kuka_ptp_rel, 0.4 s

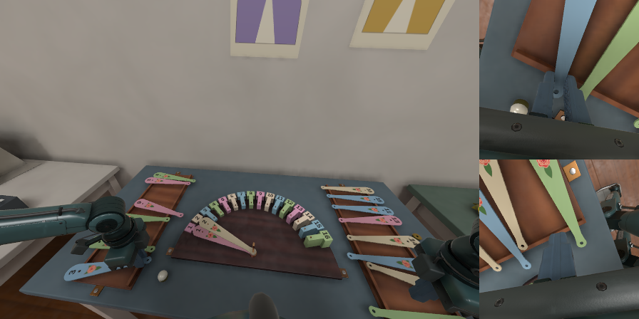R joints 116 94 -126 135 -99 84 -33, 283 -356 103, 0 -1 -100, -97 25 0, 0. L joints 93 79 -122 129 72 -68 159, 306 323 29, 0 0 -100, 96 27 0, 14. Torso joints 386. Base. Camera 117 10 533, 82 10 -56, 11 -99 0

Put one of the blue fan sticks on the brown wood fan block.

R: PTP_REL {A1 -0.02, A2 0.01, A3 -0.03, A4 -0.07, A5 -0.01, A6 -0.05, A7 -0.08}
L: PTP_REL {A1 4.07, A2 1.00, A3 4.55, A4 3.57, A5 5.10, A6 -6.86, A7 -1.08}
L: GRIP(0.0)
